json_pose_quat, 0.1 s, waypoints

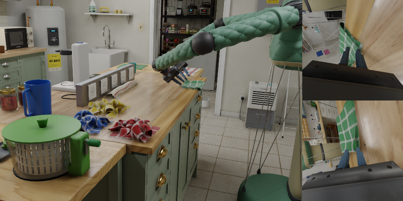R 723 -96 955, -65 48 -59, 66 -1 -75, 22. L 720 95 952, -66 -46 -59, 67 -1 -74, 20. Base. Camera 304 2047 1400, 29 -91 -28, -95 -31 2
{"right": {"position": [0.723, -0.096, 0.955], "rotation": [0.437, -0.701, -0.550, 0.122], "gripper": 0.022}, "left": {"position": [0.720, 0.095, 0.952], "rotation": [0.125, -0.561, -0.693, 0.436], "gripper": 0.020}, "base": [0.000, 0.000, 0.000]}

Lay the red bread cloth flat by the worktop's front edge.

{"right": {"position": [0.729, -0.099, 0.958], "rotation": [0.438, -0.699, -0.552, 0.120]}, "left": {"position": [0.727, 0.098, 0.955], "rotation": [0.126, -0.561, -0.693, 0.435], "gripper": 0.024}}
